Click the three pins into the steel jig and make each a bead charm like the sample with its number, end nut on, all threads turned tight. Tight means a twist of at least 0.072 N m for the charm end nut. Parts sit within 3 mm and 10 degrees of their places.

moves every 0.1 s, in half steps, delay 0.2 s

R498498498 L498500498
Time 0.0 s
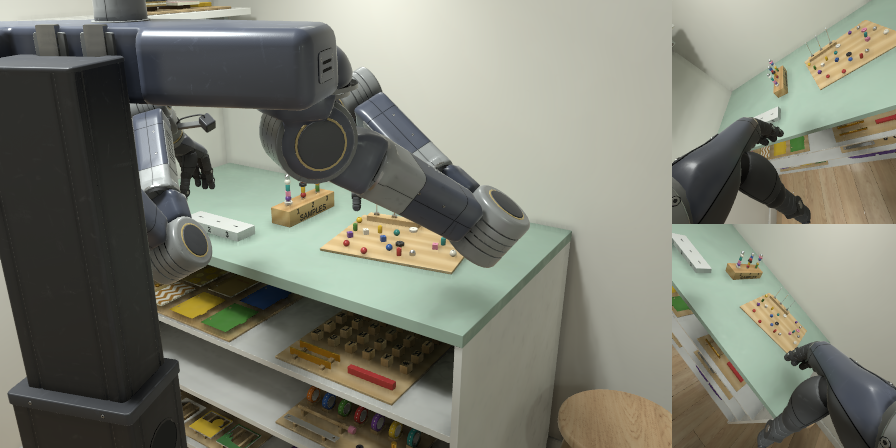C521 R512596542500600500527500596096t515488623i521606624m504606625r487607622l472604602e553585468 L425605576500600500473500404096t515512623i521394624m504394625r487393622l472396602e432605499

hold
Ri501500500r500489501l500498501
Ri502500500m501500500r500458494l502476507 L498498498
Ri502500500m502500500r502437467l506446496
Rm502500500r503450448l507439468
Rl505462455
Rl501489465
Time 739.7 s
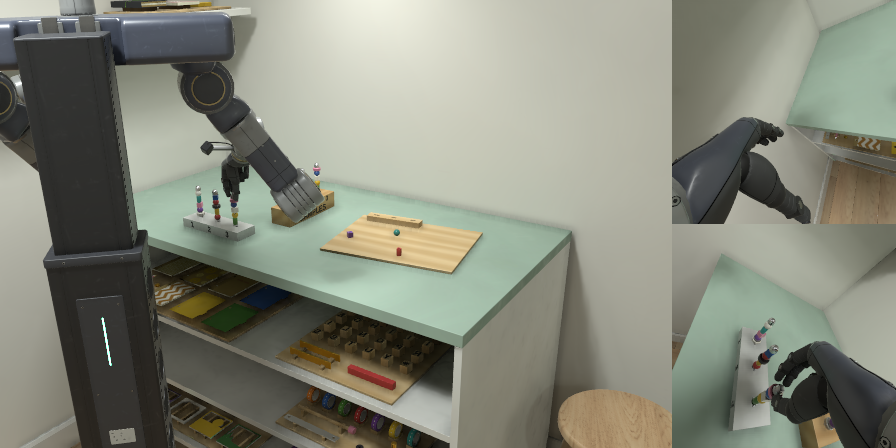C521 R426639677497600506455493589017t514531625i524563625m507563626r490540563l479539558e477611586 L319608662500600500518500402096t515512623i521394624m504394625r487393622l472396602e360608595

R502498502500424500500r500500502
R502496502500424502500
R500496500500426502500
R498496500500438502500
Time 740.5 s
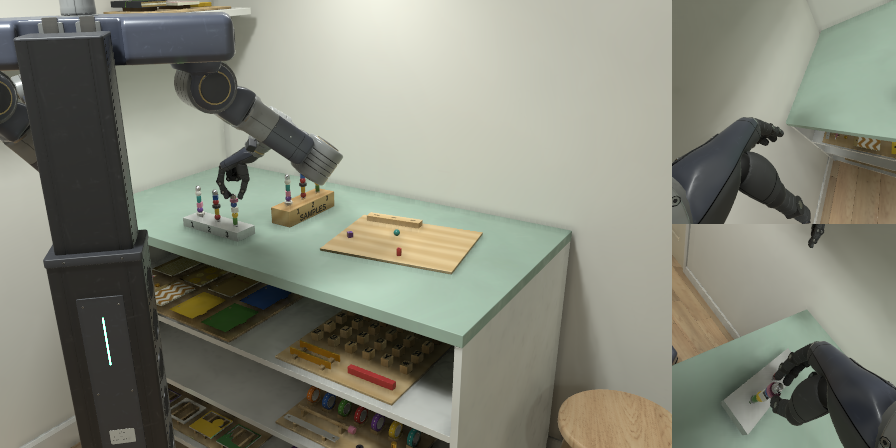C521 R426639678494600502403493523021t515529624i524565626m507565626r490540566l478539559e487596604 L319608662500600500518500402096t515512623i521394624m504394625r487393622l472396602e360608595

hold
Rt500505500i499494500m500494500
Rt500505500i499500500m500495500
Rt499500500m500495500
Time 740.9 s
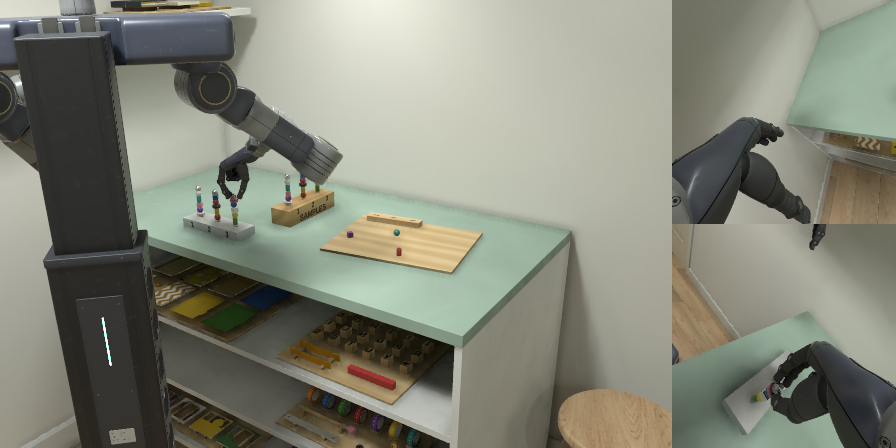C521 R426639677493600502403493523013t515532624i524560625m507561625r490540566l478539559e487596604 L319608662500600500518500402096t515512623i521394624m504394625r487393622l472396602e360608595

Rt500499500m500495500
Rt500503499i500498499m500499499
Rt501509498i500495499m499498498r500500499l501500499
Rt501511497m499498498r500500497l501500497
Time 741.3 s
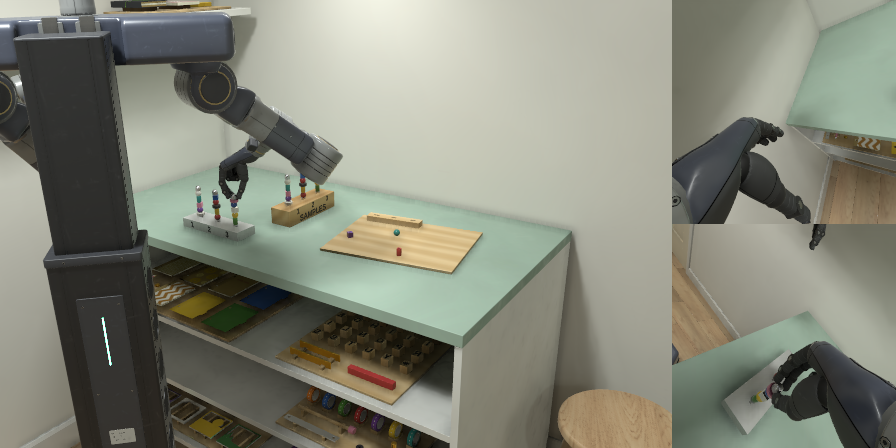C521 R426639677493600502403493523010t515533625i523560626m507555626r490540566l478539559e487596604 L319608662500600500518500402096t515512623i521394624m504394625r487393622l472396602e360608595

Rt501509498i499495499
Rt501508498i498493498r500500497
Rt501509497i498492497m500498499r500500497l501500498
Rl501501498
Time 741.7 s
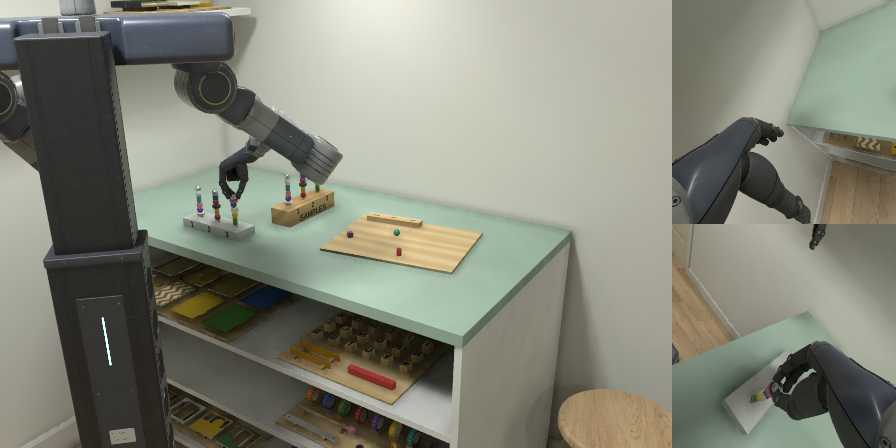C521 R427639677493600502403493523006t515536624i524560626m506554624r490540564l479539557e487596604 L319608662500600500518500402096t515512623i521394624m504394625r487393622l472396602e360608595

Ri499492497m500498500r500500497l500500498
Rm500499500r500500497l500500498
hold
Rr500501497l500501498
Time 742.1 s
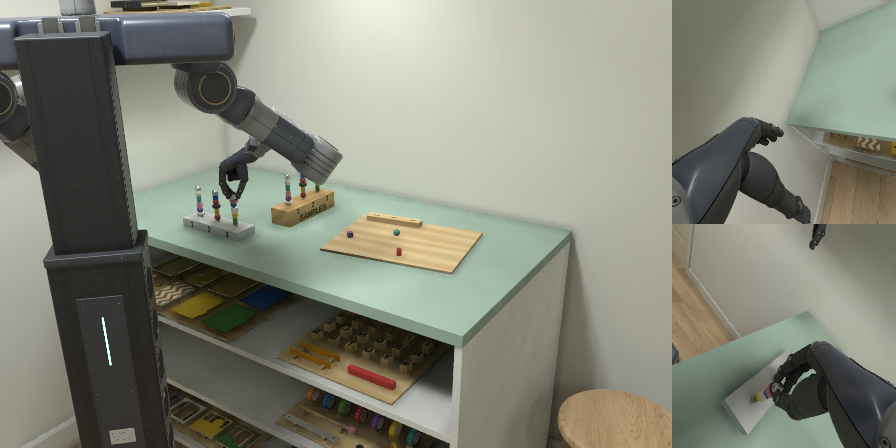C521 R426639677493600502403493523005t515536624i524560625m506553624r490540560l479540554e487596604 L319608662500600500518500402096t515512623i521394624m504394625r487393622l472396602e360608595

hold
Rt501504499i499496499r500500499
Rt500499500i500501500m500501500r500499501l500499501
Rt500498500i500502500m500502500
Rt500497500i500503500m500503500r500500501
Rt500497500i500504500m500504500
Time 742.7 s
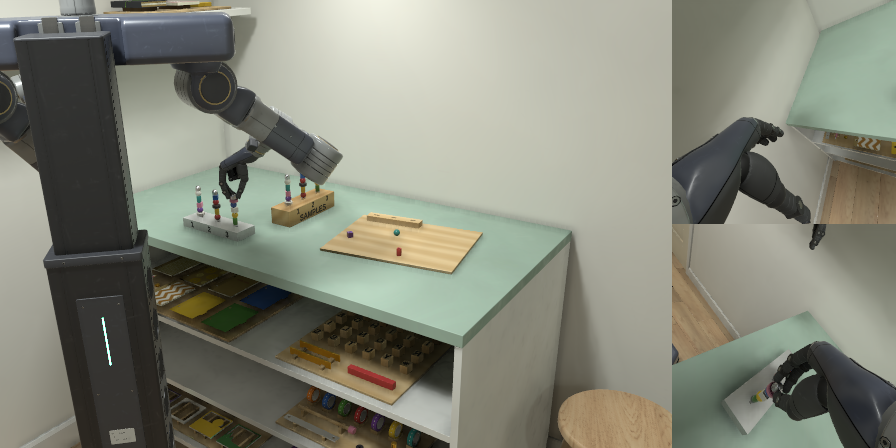C521 R426639677493600502403493523007t514535624i524561626m506553624r491540558l479540553e487596604 L319608662500600500518500402096t515512623i521394624m504394625r487393622l472396602e360608595

Rt500496500i500504500m500508501r500500502l500500502
Rt501497500i500501500m500508501r500500504l501499502
Ri499500500r500499503l501498503
Rt501499500l501499503
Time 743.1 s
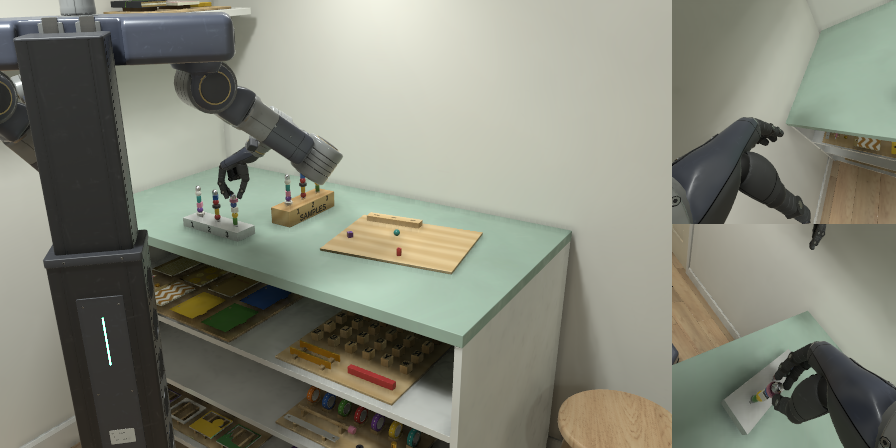C521 R426639677493600502403493523016t514531624i524565626m506560624r491540560l478539554e487596604 L319608662500600500518500402096t515512623i521394624m504394625r487393622l472396602e360608595

Rr499500502l500500502
hold
R497500494i500498499m501500500r500501504l500501503
Rt500504500i500494499m501496500r500501503
Ri500495500
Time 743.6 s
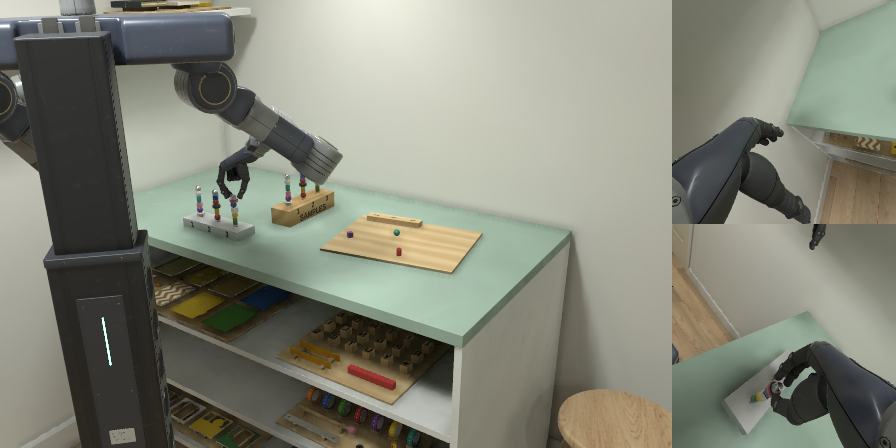C521 R426639677493600502403493523019t515530624i524565626m506564625r490540563l479538557e487596604 L319608662500600500518500402096t515512623i521394624m504394625r487393622l472396602e360608595

R499498496t500504500m500496500
Rt500504500i500496500m500495500
Ri500500499
Rt500499500m500495500
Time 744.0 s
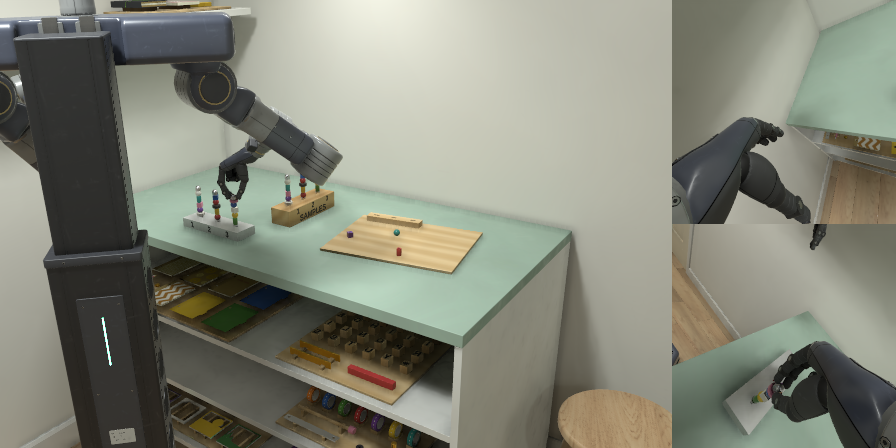C521 R426639677493600502403493523011t515534624i524560626m507559625r490540566l479539560e487596604 L319608662500600500518500402096t515512623i521394624m504394625r487393622l472396602e360608595

Rt500503499i500498499m499499499
Rt501509497i499495499m499497498r500500498l500500498
Rr500500497
R498498498t501510497i499495499r500500497l501500497
Ri499494498r500500497
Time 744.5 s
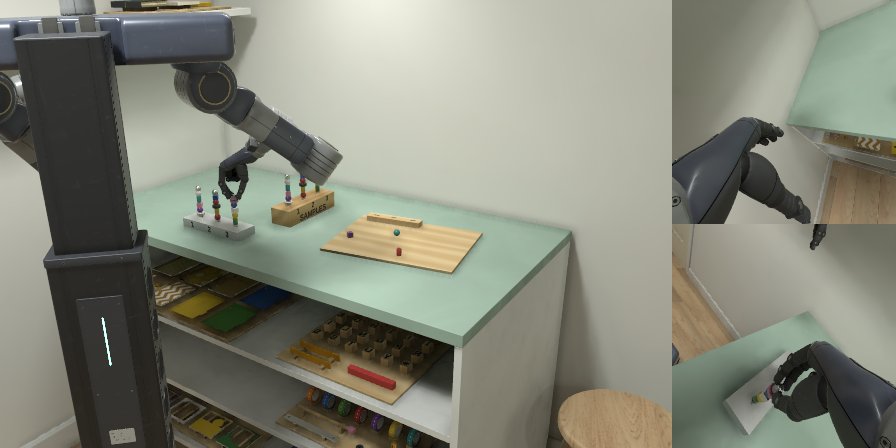C521 R426639677493600502403493523008t515534624i524559625m506556625r490540566l479539560e487596604 L319608662500600500518500402096t515512623i521394624m504394625r487393622l472396602e360608595

Rr500500497l501501497
Rt501509497i499493498r500500497
Rt501510497r500500497l500500498
Rm500497499r500501497l500500498
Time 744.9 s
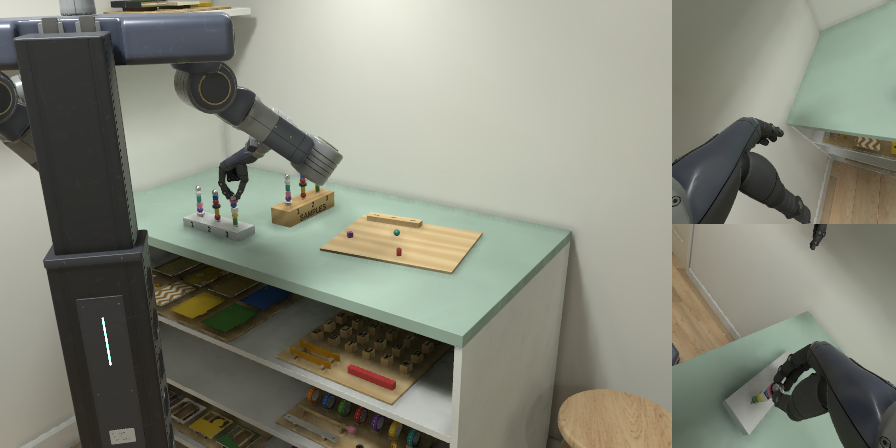C521 R426639677493600502403493523007t515536624i524559625m506556624r490540561l479540556e487596604 L319608662500600500518500402096t515512623i521394624m504394625r487393622l472396602e360608595

Rl500500498
Rt501510497i498493498r500501498l500501498
R498498498500502500500t501512497i498492498r500501498l500501498
R497498496500526498500t502517494i498489496m500494497
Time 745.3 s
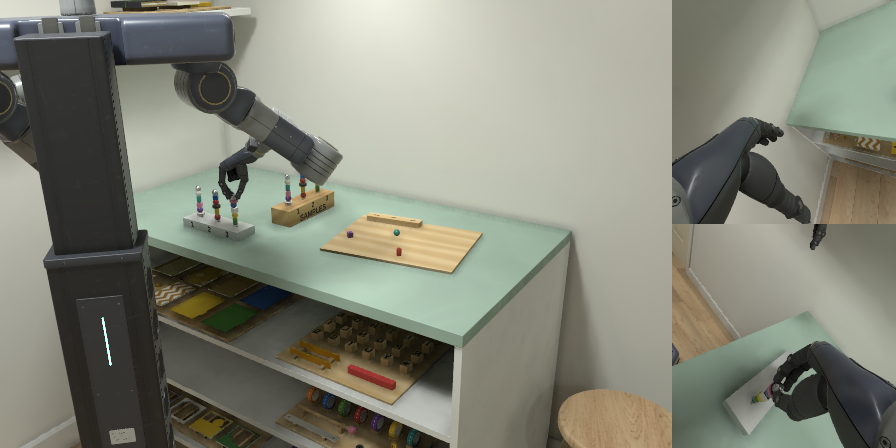C521 R426639677493600502403493523006t515536624i524559625m506555624r490541558l479540553e487596604 L319608662500600500518500402096t515512623i521394624m504394625r487393622l472396602e360608595

R499498496500556498500t502518493r499501499l500501499
R499500494502572500500t503520493i497487496m500492497r499501499e495528440
R497500494502576500500t505519493i497488496
R495498497500576500500t507520492i497487495m499491496
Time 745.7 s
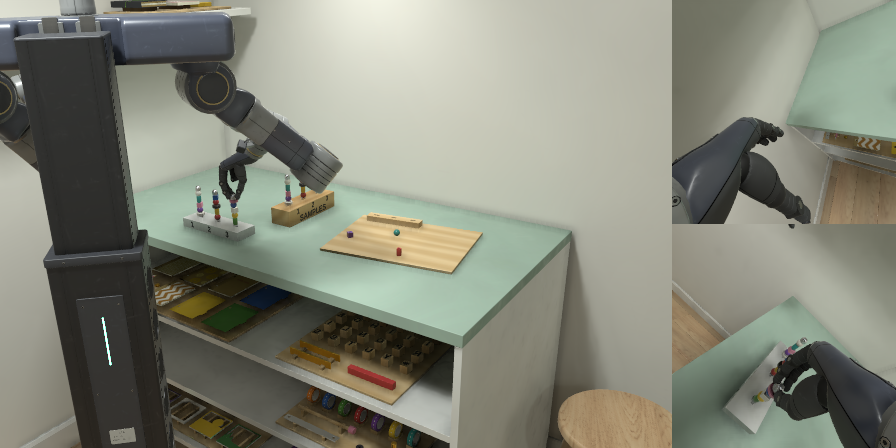C521 R427640677495600503413494549004t513537623i525558625m506555624r490542556l478541551e487599598 L319608662500600500518500402096t515512623i521394624m504394625r487393622l472396602e360608595

R496498499500574500500i497486494m499492496
R498498498502550500500t509520492
R498496498
R500496498500504500500
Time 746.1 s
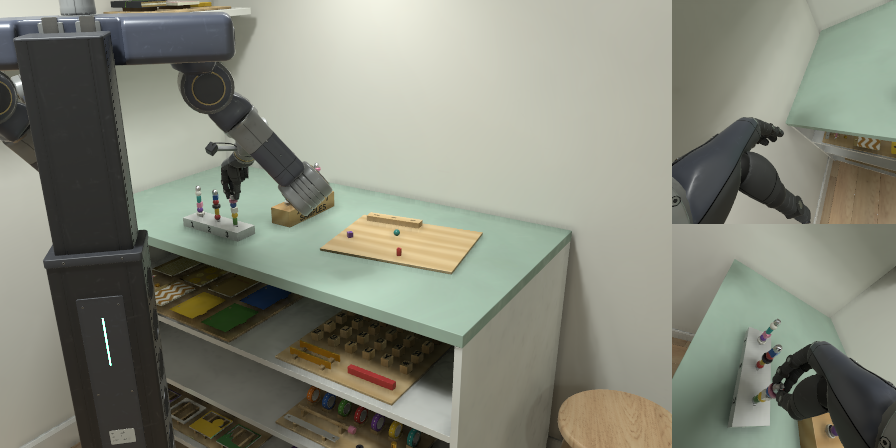C521 R426640677497600506451493587002t510539623i525557625m506554624r490543556l478542551e481607587 L319608662500600500518500402096t515512623i521394624m504394625r487393622l472396602e360608595

Rt511519492i496486494
Rt510517494i496488495m500495497
Rt504507498i498495498m500498499
Rt500499500i499500500m500501500
